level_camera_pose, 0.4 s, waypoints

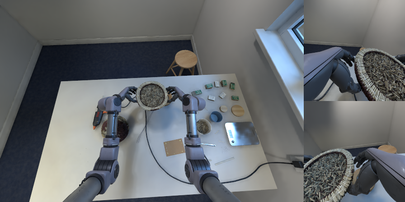R 100 745 337, -73 68 0, 8 8 99, 64, tips 7 7 124, 24 88 125, 5 84 125, -14 81 122, -35 80 109. L -101 744 337, 74 68 1, 9 -8 -99, 64, tips 8 -8 124, 24 -89 125, 5 -85 125, -14 -81 122, -35 -81 109. Base. Head 0 68. Camera 1697, 0 93 37, 100 0 0
R525686334427568500508508599064t500500500i500500500m500500500r500500500l500500500 L475686334574568501509492401064t500500500i500500500m500500500r500500500l500500500 B500500500 E500500

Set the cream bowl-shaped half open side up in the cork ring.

R524686335426567501508509599049t508506501i500496501m500500501l500501500 L476686334574567501509492401061t507499501i500502500 B566437494
